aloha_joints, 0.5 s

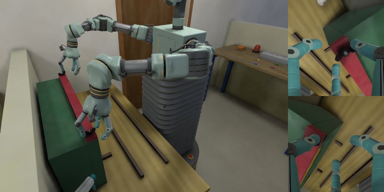R joints 106 46 -102 89 118 -94 -109, 602 -298 320, 26 0 -96, -96 1 -26, 64, tips 0 -42 147, 34 19 147, -33 19 146. L joints 108 39 -110 76 123 -87 -120, 644 290 319, 26 0 -97, 97 -1 26, 62, tips 0 39 147, 34 -19 147, -34 -20 147. Torso joints 334. Base. Camera 729 763 764, -44 -71 -55, -85 53 0
[1.892, 0.672, -1.921, 1.321, 2.138, -1.516, -2.088, 0.44, 0.000, 0.039, 0.147, 0.034, -0.019, 0.147, -0.034, -0.020, 0.147, 1.849, 0.803, -1.784, 1.548, 2.067, -1.633, -1.899, 0.45, 0.000, -0.042, 0.147, 0.034, 0.019, 0.147, -0.033, 0.019, 0.146, 0.334, 0.000, 0.000, 0.000]

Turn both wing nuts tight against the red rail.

[1.891, 0.670, -1.921, 1.320, 2.137, -1.515, -2.088, 0.44, 0.000, 0.040, 0.146, 0.034, -0.019, 0.147, -0.034, -0.020, 0.147, 1.874, 0.767, -1.819, 1.589, 2.072, -1.611, -1.836, 0.43, 0.000, -0.037, 0.146, 0.034, 0.020, 0.146, -0.034, 0.019, 0.146, 0.334, 0.000, 0.000, 0.000]
